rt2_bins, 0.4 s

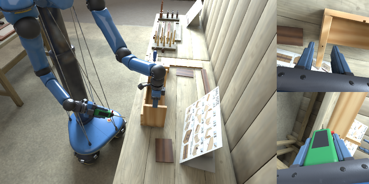R 387 -95 86, 62 63 -46, -3 61 79, 46. L 658 79 226, 0 0 -100, -53 85 0, 40. Base. Camera 1033 -523 993, -46 55 -69, 77 64 -1

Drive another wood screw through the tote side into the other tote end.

0 109 83 129 42 182 144 156 128 128 128 128 128 128 147 128 128 128
